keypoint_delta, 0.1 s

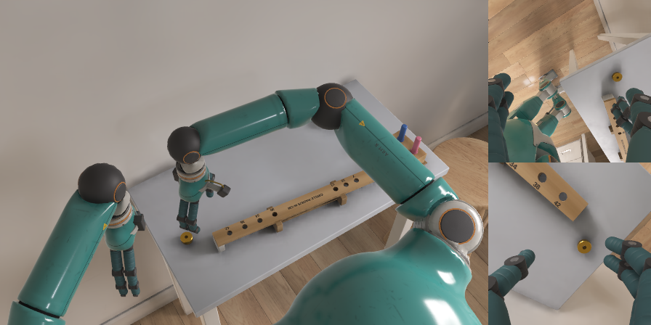R -148 1015 627, 1 100 0, -38 0 -93, 80, tips 0 -49 146, 12 48 147, -12 48 147. L -255 903 460, 0 100 0, 2 0 100, 126, tips 0 75 145, 12 -74 147, -12 -74 147. Base. Camera 1138, -4 80 60, 100 5 0

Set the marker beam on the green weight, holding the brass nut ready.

R473521493495500506504500493t500500500i500500500m500500500 L500500500501500501500500501 B500500500
